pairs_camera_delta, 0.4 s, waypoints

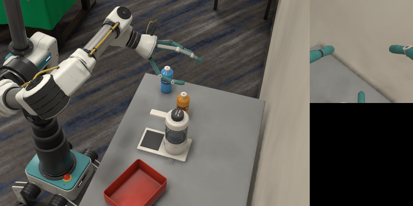R 124 -133 1338, 90 37 25, -10 72 -69, 120, tips 0 -66 200, 58 34 200, -58 34 200. Camera 1324, 1 -67 -74

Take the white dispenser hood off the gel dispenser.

position x=+10 y=+42 z=+21 rotation rx=-2.3 ry=-19.8 rz=+7.6 grip=-35 thumb thumb_x=+0 thumb_y=+19 thumb_z=+0 index index_x=-16 index_y=-9 index_z=+0 middle middle_x=+16 middle_y=-9 middle_z=+0
